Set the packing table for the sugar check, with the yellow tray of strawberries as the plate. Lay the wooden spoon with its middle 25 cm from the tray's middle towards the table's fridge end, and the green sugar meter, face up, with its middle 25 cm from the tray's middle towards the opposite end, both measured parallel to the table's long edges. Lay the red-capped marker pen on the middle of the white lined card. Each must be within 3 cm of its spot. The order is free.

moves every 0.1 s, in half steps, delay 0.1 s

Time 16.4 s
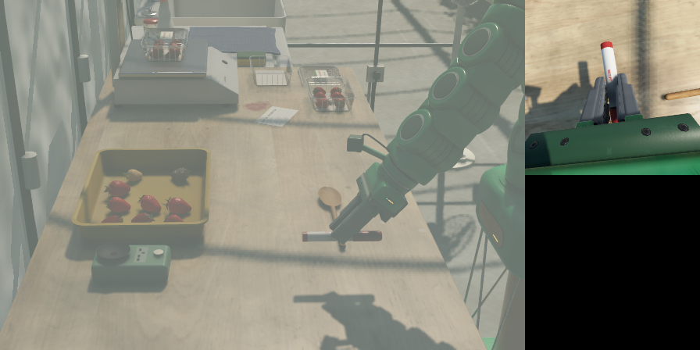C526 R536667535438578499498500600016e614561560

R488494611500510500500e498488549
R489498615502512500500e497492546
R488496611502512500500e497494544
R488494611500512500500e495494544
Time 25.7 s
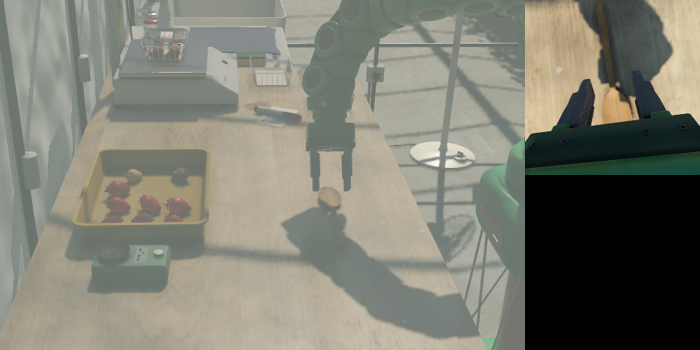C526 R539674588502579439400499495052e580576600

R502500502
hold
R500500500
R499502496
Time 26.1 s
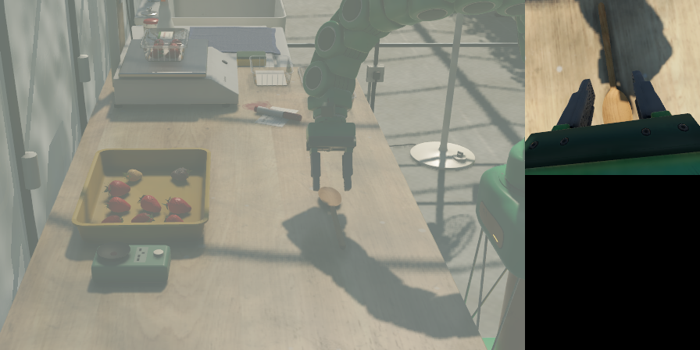C526 R540674588502579439400499495052e580576600

R503518483
R504536469
R501538465
R500532469
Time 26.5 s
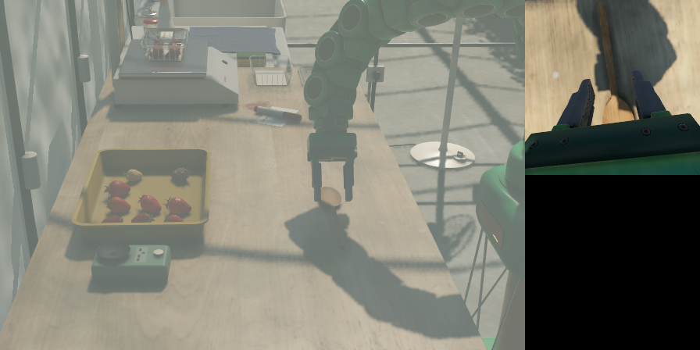C526 R540681583502579439400500496052e579579597

R502522479
R502512487
hold
hold
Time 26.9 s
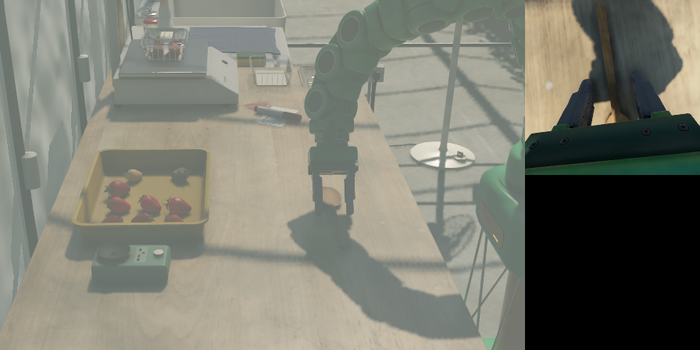C526 R541684579503579439400500495052e578581595

R500500500500500500460
R500500500500500500460
R500500500500500500460
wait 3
R500500500500500500462
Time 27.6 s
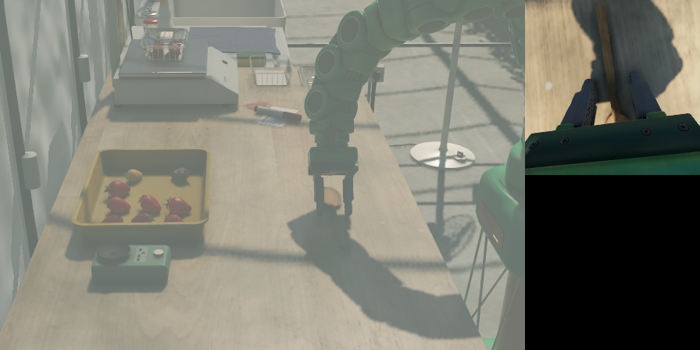C526 R541684579503579439400500495031e578581595

hold
hold
hold
R500494500
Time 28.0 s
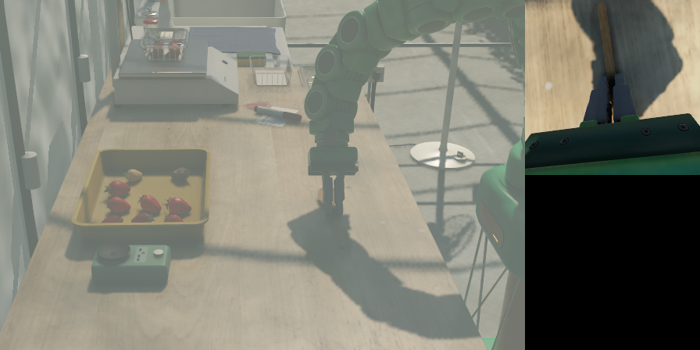C526 R541684579503579439400500495010e578581595

R498472500e515488493
R496448503e524474495
R491424506e527460503
R489414508e524454509
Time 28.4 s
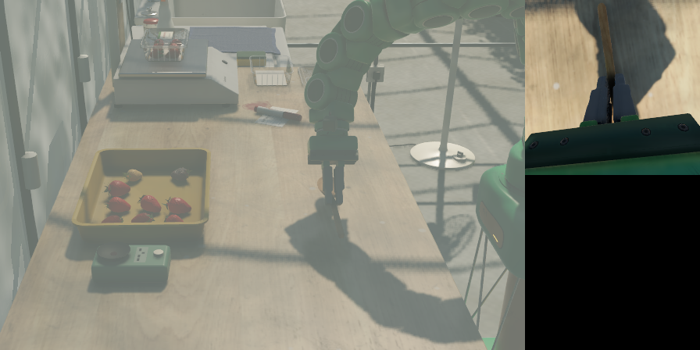C526 R540674580503579439400500495010e582576595

R491444508
hold
hold
hold
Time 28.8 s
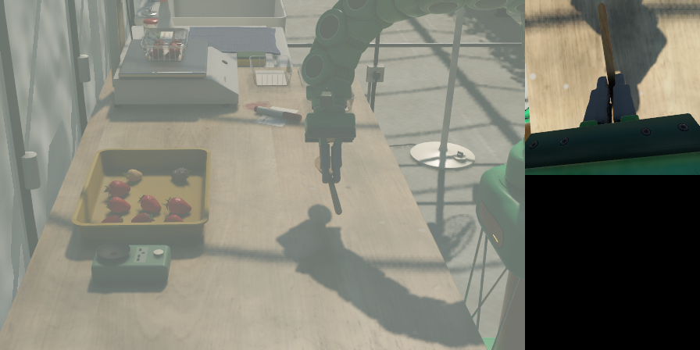C526 R538667581503579439400500495010e584572596

R500498500
hold
hold
R500498500
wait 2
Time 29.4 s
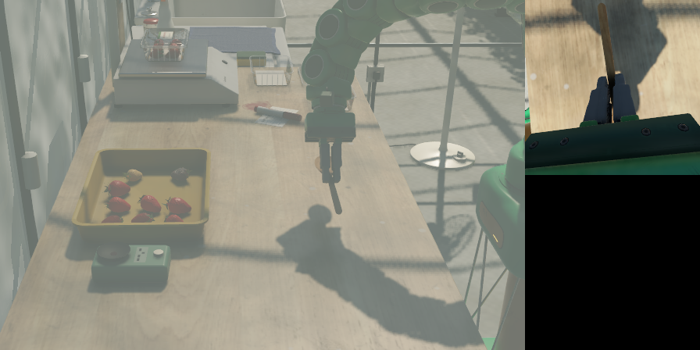C526 R538666581503579439400500495010e584572596

hold
R473498520500504500500
R447498541500512500500
R433498552500522500500
R428498556500532502500e475498548
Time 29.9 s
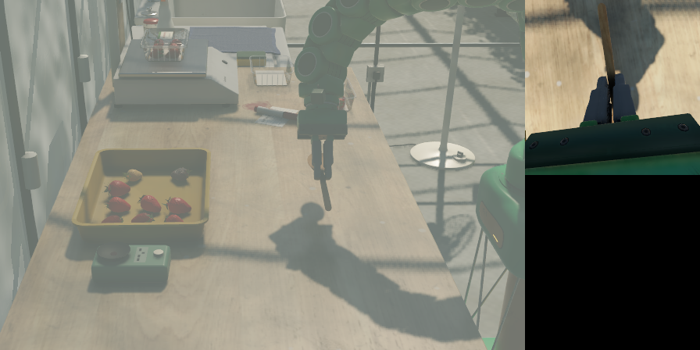C526 R531666586500579438400500501010e578571604

R428498558500538502500
R430498555500540502500
R430498555500540502500
R430498555502538502500
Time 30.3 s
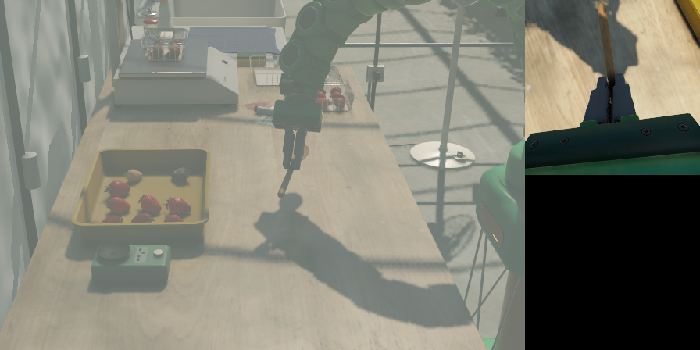C526 R515666598483579441404500527010e573570614

R430498555502538502500e487500527
R432498555501540504500e486502523
R432498557501540504500e487502525
R432498557500540502500
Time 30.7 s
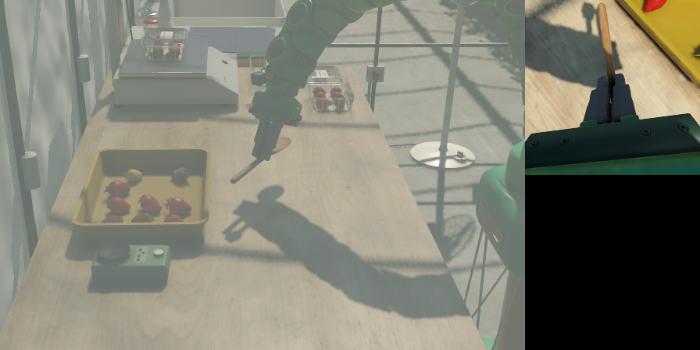C526 R500666609467579448415500553010e569571620

R432498557500540502500
R432498557500540502500
R432498559502538502500
R432498557502538502500
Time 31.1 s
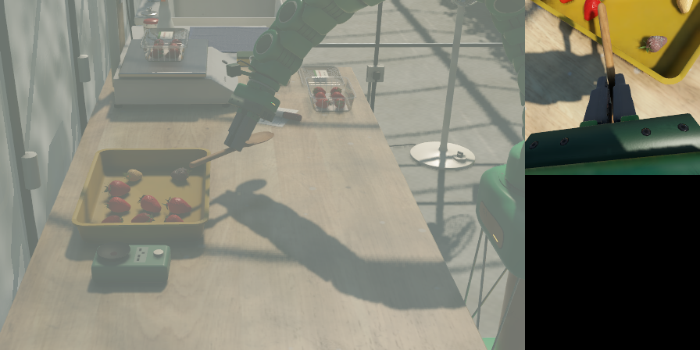C526 R485666621455579459433501574010e564572626

R432498559500540502500
R434498558500540502500e479518508
R432498559501540504500
R434500556501538504500
